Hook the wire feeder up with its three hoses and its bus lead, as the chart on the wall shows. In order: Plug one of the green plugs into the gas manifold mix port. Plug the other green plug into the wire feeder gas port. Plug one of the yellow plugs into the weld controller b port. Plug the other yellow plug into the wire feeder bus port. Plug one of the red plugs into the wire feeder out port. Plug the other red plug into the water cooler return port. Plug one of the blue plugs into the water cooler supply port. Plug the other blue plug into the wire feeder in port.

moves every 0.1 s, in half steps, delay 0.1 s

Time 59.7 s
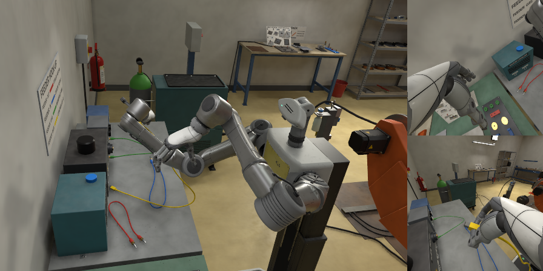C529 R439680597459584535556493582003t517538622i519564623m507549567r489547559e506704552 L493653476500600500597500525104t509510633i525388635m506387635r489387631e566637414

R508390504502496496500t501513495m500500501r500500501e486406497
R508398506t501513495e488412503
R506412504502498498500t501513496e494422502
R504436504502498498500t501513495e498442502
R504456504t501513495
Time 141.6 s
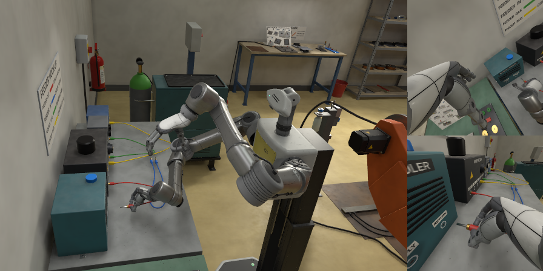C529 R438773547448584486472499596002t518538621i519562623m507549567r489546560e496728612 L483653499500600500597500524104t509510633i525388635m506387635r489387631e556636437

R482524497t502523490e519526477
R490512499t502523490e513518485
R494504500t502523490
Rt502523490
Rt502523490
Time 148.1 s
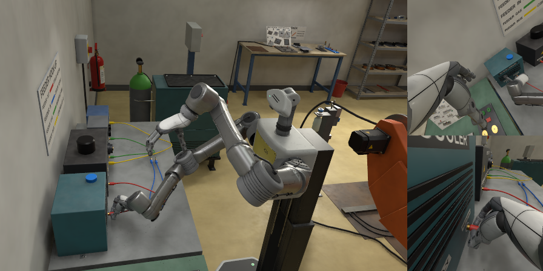C529 R418778542447584489480500598004t517536621i519564623m507549567r489546560e501730593 L483653499500600500597500524104t509510633i525388635m506387635r489387631e556637437

Rt500499500i500500499
Ri500500499
Rt500497500i500502500
Ri500503500
R506494504t499496500i499505500m500500501r500499501
R508486504t499496500i499505500m500499506r500498505
R516474507t499497501m500498508r500499506
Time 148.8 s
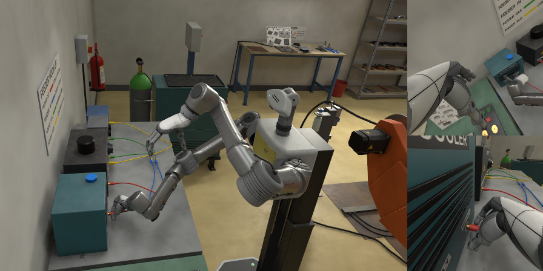C529 R418778542447584489480500598011t517532621i518569623m507549568r489546561e501730593 L484653499500600500597500524104t509510633i525388635m506387635r489387631e556636437

R529460512m500498508r500499506e490496529
R537448524500496500500m500500506r500499506
R542442540500492502500m500500505r500499505
R541446562498488502500
R539456582498482502500
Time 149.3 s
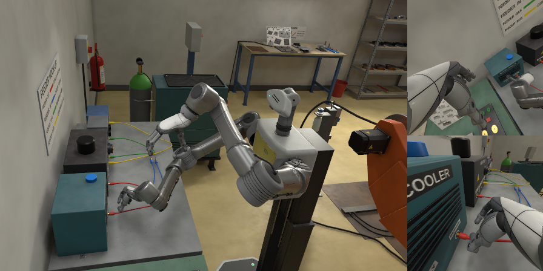C529 R426766547446583487476500597013t516530622i518572623m507547579r489544570e499731605 L484653499500600500597500524104t509510633i525388635m506387635r489387631e556636437

R531470598498478504500e501508634
R530486607500474504500e512502644
R530494611500474504500e524498649
R530494611498474504500e534494648
R530492611496472504500e542484648
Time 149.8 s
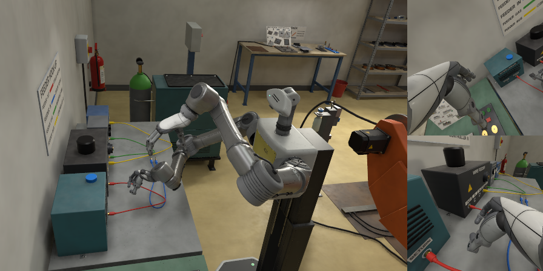C529 R435761575448581473454500589013t516530622i518572623m507546580r489544571e503732647 L483653499500600500597500524104t509510633i525388635m506387635r489387631e556636437

R530488611496472504500e552472647
R530484609498474504500e560462641
R530482609498474504500e568450637
R530482607496472504500e575436632
R528480607496472504500e583422626
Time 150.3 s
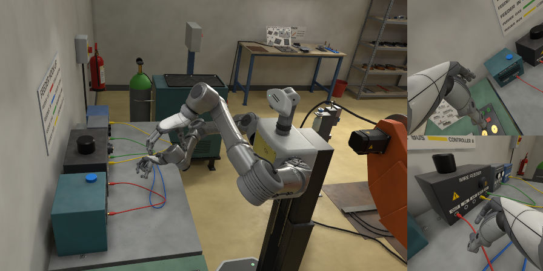C529 R442757602453578459434500575013t516530622i518572623m507546580r489544571e519722683 L483653499500600500597500524104t509510633i525388635m506387635r489387631e556637437

R530480607496474502500e591410617
R530480607496474502500e594398603
R530480603494474504500e593392585
R527482599494474504500
R522486581496478502500
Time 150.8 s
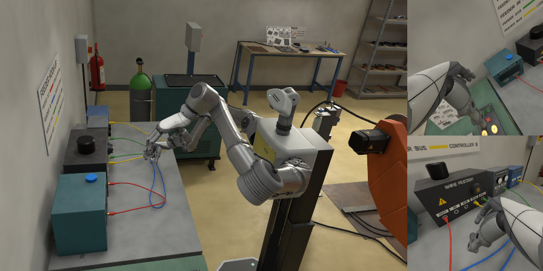C529 R450753628462575446418500558013t516530622i518572623m507546580r489544571e542696708 L483653499500600500597500524104t509510633i525388635m506387635r489387631e556636437

R515488557498484500500
R508492534498492500500
hold
hold
hold
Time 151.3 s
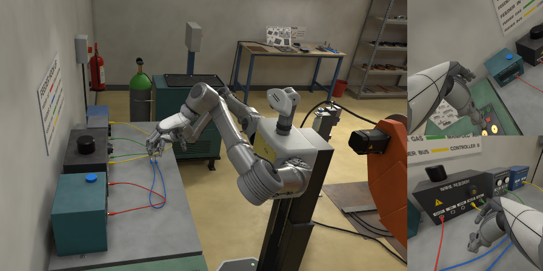C529 R452751636466574442414501551013t516530622i518572623m507546580r489544571e549686712 L483653499500600500597500524104t509510633i525388635m506387635r489387631e556637437

R504498500
B500498500
B500494500
B500486500
B500478500
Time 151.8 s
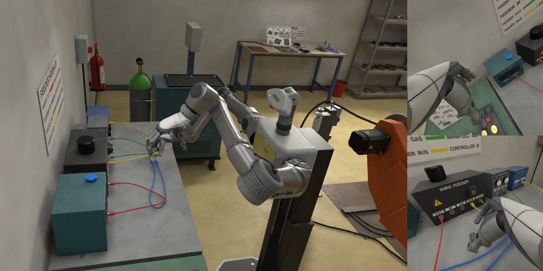C529 R451751638466574443414500552013t516530622i518572623m507546580r489544571e548686714 L483653501500600500597500524104t509510633i525388635m506387635r489387631e555637439

B500470500
B500464499
B500457499
B500451499
B500445499
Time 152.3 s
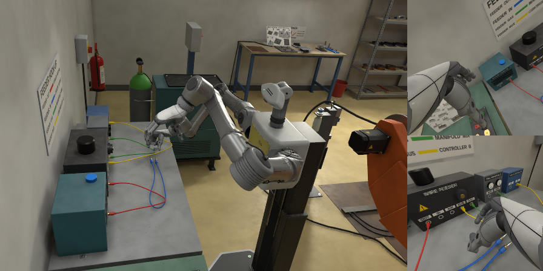C529 R447751655466574443415501552013t516530622i518572623m507546580r489544571e545686728 L479653518500600500597500524104t509510633i525388635m506387635r489387631e551637453

B500440499
B500436499
B500433498
B499431498
B499429499
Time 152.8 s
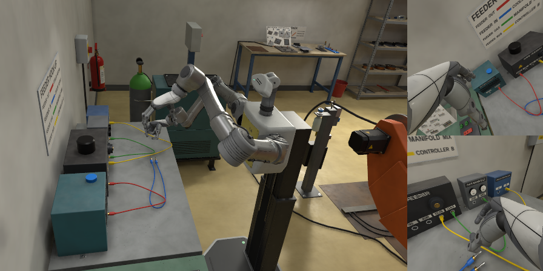C529 R439751690465574443415501552013t516530622i518572623m507546580r489544571e537686765 L470653554500600500597500523104t509510633i525388635m506387635r489387631e542637490

B500428499
B500429499
B500430498
B500432498
B500434499
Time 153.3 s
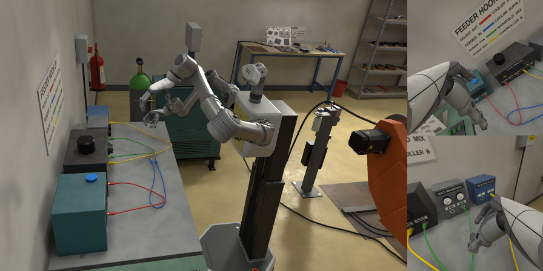C529 R431752727465574443415501553013t516530622i518572623m507546580r489544571e530686801 L461653590500600500597500523104t509510633i525388635m506387635r489387631e533637526

B500438499
B500442499
B500448499
B500453499
B500460499
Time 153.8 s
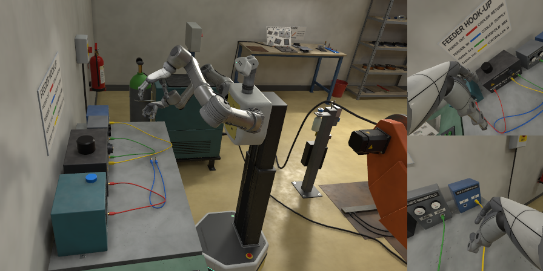C529 R425752753465574443415501553013t516530622i518572623m507546580r489544571e524686824 L455653616500600500597500523104t509510633i525388635m506387635r489387631e527637549

B500466499
B500473500
B500481500
B500489500
hold
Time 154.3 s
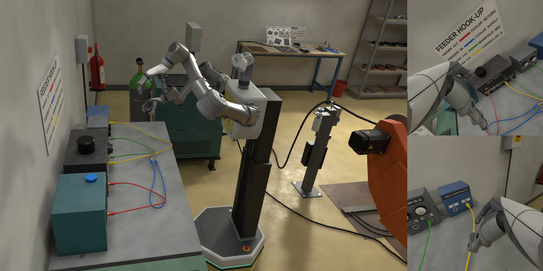C529 R422752767465574443415501553013t516530622i518572623m507546580r489544571e521686840 L452653630500600500597500522104t509510633i525388635m506387635r489387631e524637565

hold
hold
hold
hold
hold
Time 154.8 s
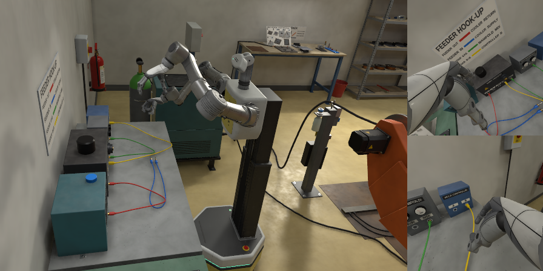C529 R422751767465574443415501553013t516530622i518572623m507546580r489544571e521686841 L452653630500600500597500522104t509510633i525388635m506387635r489387631e523637566

hold
hold
hold
hold
hold
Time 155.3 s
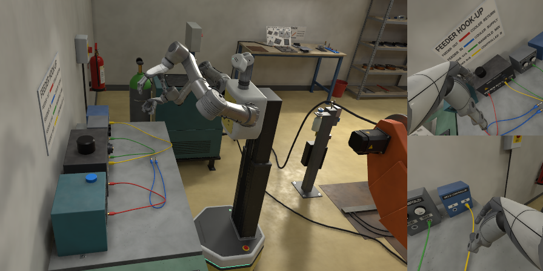C529 R422751767465574443415501553013t516530622i518572623m507546580r489544571e521686841 L452653630500600500597500522104t509510633i525388635m506387635r489387631e523637566

Li499500500m500504500
Li497500500m499525496r499517501
Li494500500m499554477r499546491
Li493500500m500556458r500566460
Lm501535454r501549443
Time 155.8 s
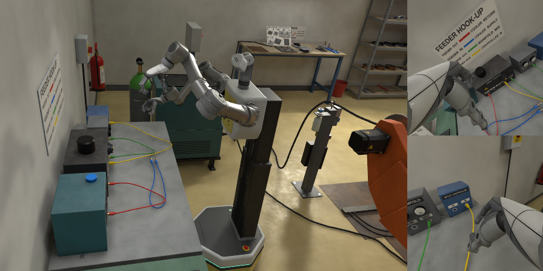C529 R422751767465574443415501553013t516530622i518572623m507546580r489544571e521686841 L452653630500600500597500522085t509510633i520388635m506430622r488421628e523637566

Lm501513472r502521452
hold
Lm500501494
Lt500497501i499501501
L504510500502500502500t501494501i499505501
